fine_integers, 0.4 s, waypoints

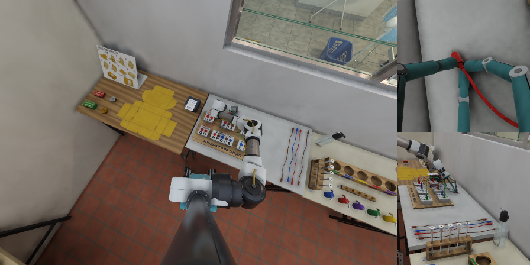R 704 -290 18, 25 -64 -73, -26 68 -68, 8, tips 0 -16 200, 6 3 200, -6 4 199. Base. Camera 36 -2 1157, 36 3 -93, 8 -100 0
70406,-28991,1824,-5031,27563,-10875,752,0,-1644,20035,599,344,19956,-607,378,19925,0,0,0

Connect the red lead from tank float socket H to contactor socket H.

70406,-28991,1624,-5036,27570,-10862,0,0,-1326,19961,341,13,19819,-460,226,20027,-3,-15,1
